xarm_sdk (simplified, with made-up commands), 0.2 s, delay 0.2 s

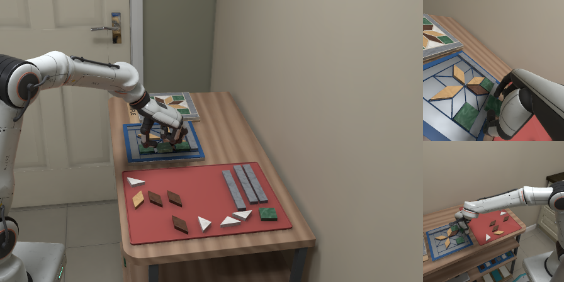R 428 529 50, 0 -1 -100, 95 30 0, 23, tips 24 36 155, 24 97 157, 9 64 89, -14 61 79, -31 59 72. Base. Camera 520 -858 891, 4 86 -50, 100 -1 6
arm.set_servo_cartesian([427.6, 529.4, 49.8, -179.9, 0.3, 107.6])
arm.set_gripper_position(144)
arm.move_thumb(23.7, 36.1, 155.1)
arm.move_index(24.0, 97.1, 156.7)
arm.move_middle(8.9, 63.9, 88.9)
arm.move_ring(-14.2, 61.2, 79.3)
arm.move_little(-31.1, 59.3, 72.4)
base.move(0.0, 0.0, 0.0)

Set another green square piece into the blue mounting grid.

arm.set_servo_cartesian([381.0, 612.3, 50.0, -180.0, -0.1, 105.0])
arm.set_gripper_position(51)
arm.move_thumb(24.3, 42.4, 152.9)
arm.move_index(24.7, 90.7, 154.3)
arm.move_middle(8.9, 63.6, 89.1)
arm.move_ring(-14.4, 61.5, 78.6)
arm.move_little(-30.4, 58.9, 73.0)
